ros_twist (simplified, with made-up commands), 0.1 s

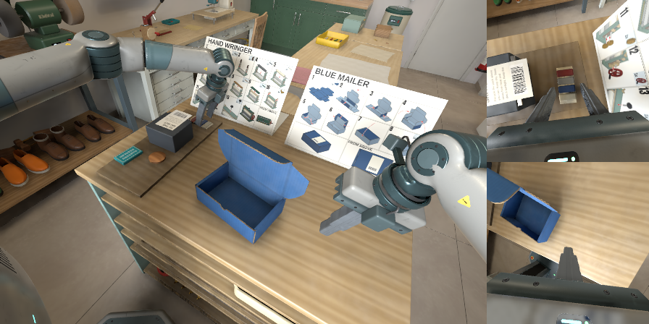R 559 -284 151, 0 31 -95, 37 -88 -29, 0. L 763 322 42, -5 34 -94, 99 16 0, 63. Base. Camera 231 -298 576, 58 44 -69, 65 -76 6

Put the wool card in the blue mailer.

right_twist: {linear: {x: 0.000, y: 0.000, z: 0.000}, angular: {x: 0.00, y: 0.00, z: 0.00}}
right_gripper: {position: 0.000}
left_twist: {linear: {x: -0.004, y: 0.000, z: -0.017}, angular: {x: 0.00, y: 0.00, z: 0.00}}
left_gripper: {position: 0.063}
cmd_vel: {linear: {x: 0.000, y: 0.000}, angular: {z: 0.00}}
